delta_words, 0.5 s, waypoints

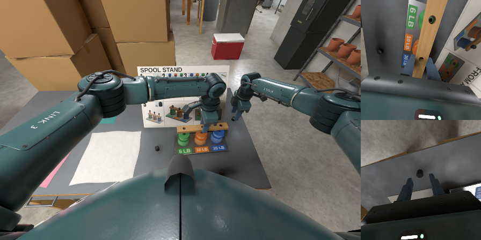R 290 541 486, 1 100 1, 0 1 -100, 42. L 100 468 352, -1 100 0, -11 0 99, 29. Base. Head 0 50. Camera 1389, 0 77 64, 100 0 0

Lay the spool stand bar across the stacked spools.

R right 0 L down 12 close 7 E500499
